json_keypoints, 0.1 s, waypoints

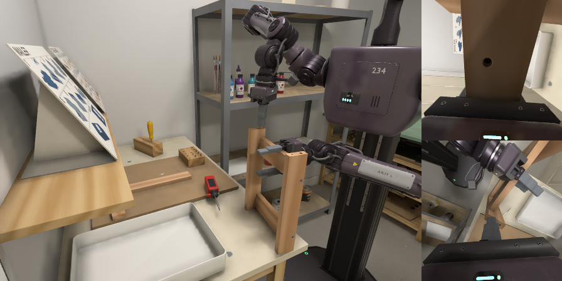R 401 -181 343, 3 -2 -100, 94 34 3, 0. L 496 -90 258, 94 -34 -4, -3 2 -100, 59. Base. Camera 999 330 574, -56 -75 -36, -80 60 -1
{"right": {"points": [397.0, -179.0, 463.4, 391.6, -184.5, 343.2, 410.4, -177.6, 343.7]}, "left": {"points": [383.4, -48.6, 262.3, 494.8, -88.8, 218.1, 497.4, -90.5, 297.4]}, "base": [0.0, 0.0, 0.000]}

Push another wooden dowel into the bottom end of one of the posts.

{"right": {"points": [398.7, -181.7, 457.8, 391.3, -186.6, 337.7, 410.1, -179.7, 337.9]}, "left": {"points": [382.4, -51.9, 258.1, 494.3, -91.2, 219.2, 495.6, -95.2, 288.4]}, "base": [-0.1, -0.1, 0.000]}
